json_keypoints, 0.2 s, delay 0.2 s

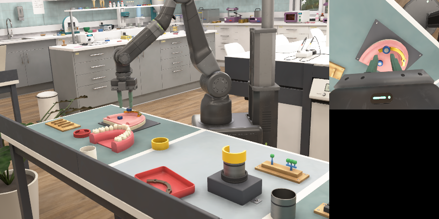R 470 41 79, 0 0 -100, -99 12 0, 35. Base. Camera 228 1702 515, 4 -96 -27, -100 -3 -5
{"arm": {"points": [469.9, 41.0, 198.8, 497.1, 37.9, 78.8, 442.6, 44.5, 78.8]}, "base": [0.0, 0.0, 0.000]}

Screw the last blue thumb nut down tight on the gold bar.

{"arm": {"points": [483.5, 62.1, 198.9, 502.1, 82.4, 78.9, 464.6, 41.8, 78.9]}, "base": [0.0, 0.3, 0.000]}
